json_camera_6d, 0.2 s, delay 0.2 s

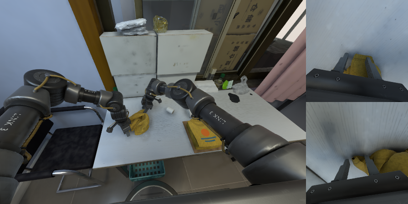R -73 64 820, -34 67 65, 26 74 -62, 45. L -181 200 694, 0 70 72, -58 -58 57, 50. Base. Camera 649, 0 -70 -71
{"right": {"position": [-0.073, 0.064, 0.820], "rotation": [0.902, 0.040, 0.431, 0.264, 0.738, -0.621], "gripper": 0.045}, "left": {"position": [-0.181, 0.200, 0.694], "rotation": [-0.815, 0.414, -0.405, -0.579, -0.584, 0.569], "gripper": 0.050}, "base": [0.000, 0.000, 0.000]}

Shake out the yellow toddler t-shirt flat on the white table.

{"right": {"position": [-0.073, 0.066, 0.822], "rotation": [0.902, 0.040, 0.431, 0.264, 0.738, -0.621], "gripper": 0.039}, "left": {"position": [-0.181, 0.202, 0.695], "rotation": [-0.815, 0.414, -0.405, -0.579, -0.582, 0.571], "gripper": 0.043}, "base": [0.000, 0.000, 0.000]}
